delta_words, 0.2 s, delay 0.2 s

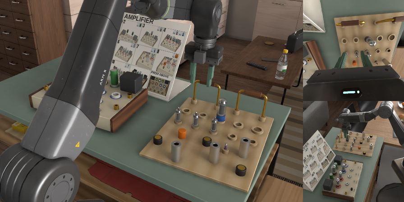R 164 458 940, -1 100 0, 89 0 -45, 44. Base. Camera 610, 0 49 87, 100 -1 0

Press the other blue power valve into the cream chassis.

R right 69 down 21 near 19 tipaway 0 B500500500
